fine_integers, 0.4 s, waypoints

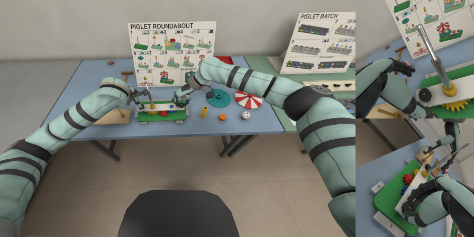R 551 -9 55, 0 1 -100, -4 100 1, 19, tips 13 23 104, 21 55 105, 5 55 105. L 536 178 85, 10 -23 -97, -91 -42 0, 81, tips 12 10 103, 20 -89 104, 5 -89 105. Base. Head 1 46. Camera 170 2 518, 54 1 -84, 2 -100 0
55098,-932,5513,586,-31390,-86,1932,1276,2310,10432,2051,5527,10509,520,5477,10469,53610,17847,8548,25181,-16043,3209,8060,1243,1011,10310,1983,-8922,10415,547,-8894,10537,0,0,0,166,8032

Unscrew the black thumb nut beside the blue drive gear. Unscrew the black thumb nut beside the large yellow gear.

55100,-912,5463,578,-31391,-84,446,1365,3601,10133,1913,4756,10289,521,4928,10270,53645,17802,8456,24455,-17200,3051,6547,1240,-415,10412,1987,-7582,10527,545,-7986,10545,-3,8,1,169,8026
